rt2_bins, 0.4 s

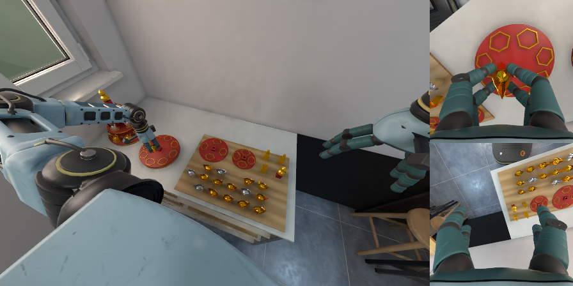R 427 -119 1182, 0 0 -100, 0 100 0, 112, tips 19 -66 131, 19 66 131, -19 66 131, -19 -66 131. L 277 555 867, 0 0 -100, 23 97 0, 15, tips 19 15 131, 19 -16 131, -19 -15 131, -19 16 131. Base. Head 36 52. Camera 113 46 1455, 50 36 -79, 59 -81 0

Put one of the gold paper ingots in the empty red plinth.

0 128 128 128 128 128 128 0 128 128 128 128 128 128 128 128 128 128 128 128 134 182 116 127 128 185 223 128 128 128 128 128 128 128 128 128 128 128 128 128 128 128 128 128
